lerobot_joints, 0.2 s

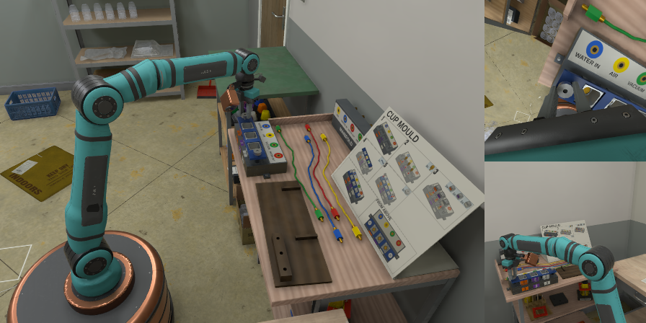R joints -44 13 83 0 83 168, 588 509 964, 0 0 -100, 82 -57 0, 28. Camera 706 -725 1671, -8 79 -61, 99 10 0
{"j1.pos": -44.0, "j2.pos": 13.1, "j3.pos": 83.5, "j4.pos": 0.1, "j5.pos": 83.0, "j6.pos": 168.4, "grip.pos": 26}

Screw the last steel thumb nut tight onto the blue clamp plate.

{"j1.pos": -43.9, "j2.pos": 13.0, "j3.pos": 83.5, "j4.pos": 0.1, "j5.pos": 83.1, "j6.pos": 164.4, "grip.pos": 39}
